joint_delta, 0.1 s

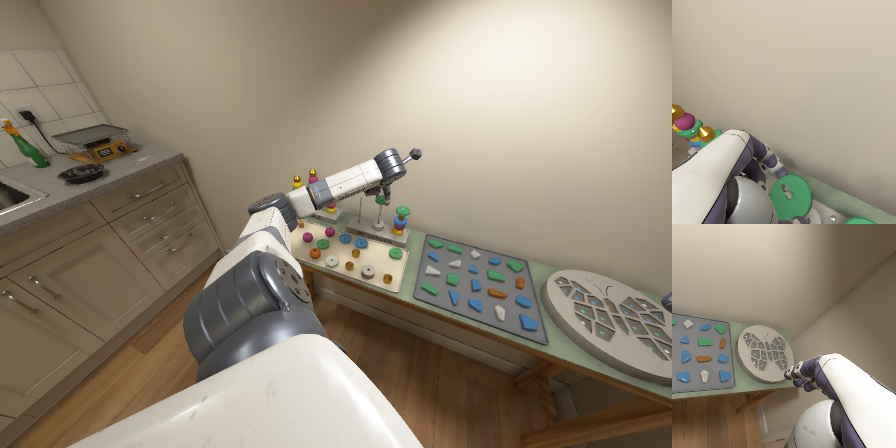R joints 117 15 -78 101 -98 101 -96, 477 31 424, 0 0 -100, 100 0 0, 96, tips 15 -12 123, 21 106 124, 4 106 125, -13 107 122, -28 104 102. L joints 28 66 -15 95 30 -93 100, 541 596 171, 33 -1 -94, -1 -100 0, 27, tips 15 -17 124, 15 -73 126, 7 -45 63, -10 -43 55, -22 -42 50. Torso joints 686. Base. Head 63 40. Camera 89 75 608, 35 68 -64, 89 -46 0

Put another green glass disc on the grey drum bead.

R500500500501500500501500 L454486494487478546527485t501491499i501509499m500500500r500501500l501500500 B500500500 E500500
